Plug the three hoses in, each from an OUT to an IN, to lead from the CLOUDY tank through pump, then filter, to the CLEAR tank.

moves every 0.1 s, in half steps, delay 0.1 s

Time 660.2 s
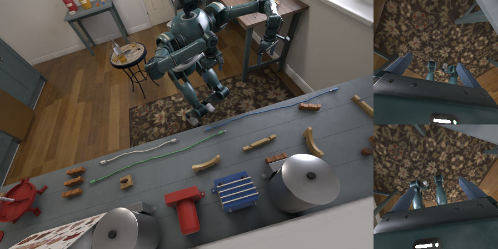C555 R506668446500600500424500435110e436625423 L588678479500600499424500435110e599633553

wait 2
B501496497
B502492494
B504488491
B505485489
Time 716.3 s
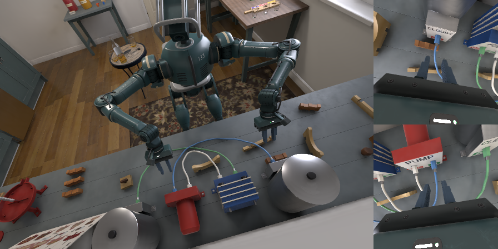C555 R441683316510590458403500476029e375633383 L561682345510590458403500476029e594633432

R487460548 L488462550
R492476529 L494478528
L497490512
L500500503
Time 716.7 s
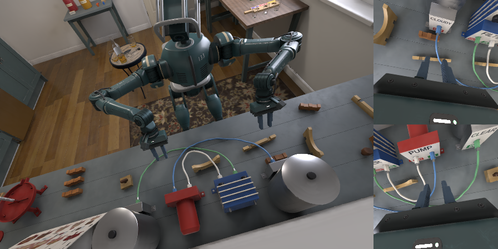C555 R439673327510591459403500476029e369630388 L558673356510590458403500476029e597630439

hold
hold
hold
hold
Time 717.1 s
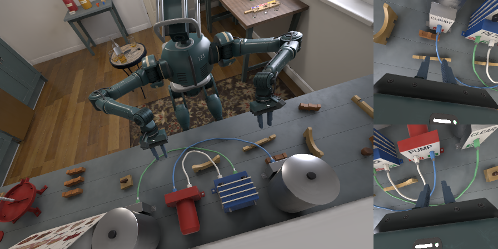C555 R439673327510591459403500476029e369630388 L558673356510591459403500476029e597630439

hold
hold
hold
hold
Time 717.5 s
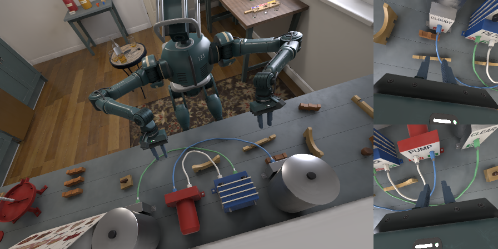C555 R439673327510591459403500476029e369630388 L558673356510591459403500476029e597630439

hold
hold
hold
hold
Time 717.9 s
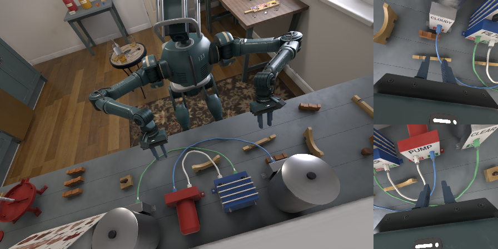C555 R439673327510591459403500476029e369630388 L558673356510591459403500476029e597630439

done
